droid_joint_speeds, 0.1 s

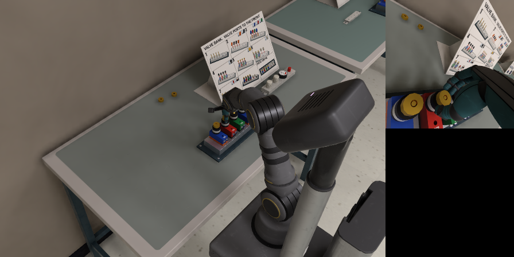R joints 7 22 -24 110 -15 16 33, 477 -250 119, 0 0 -100, 68 -74 0, 30, tips 13 18 105, 20 61 105, 5 61 105. Torso joints 585. Base. Camera -187 634 1173, 48 -51 -71, -72 -69 0

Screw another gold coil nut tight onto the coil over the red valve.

[-0.10, 0.03, -0.08, -0.02, -0.03, 0.03, 0.12, 0.74, 0.000, 0.000, 0.000, 0.000, -0.010, 0.000, 0.000, 0.000, 0.000, 0.000, 0.000, 0.000, 0.00]
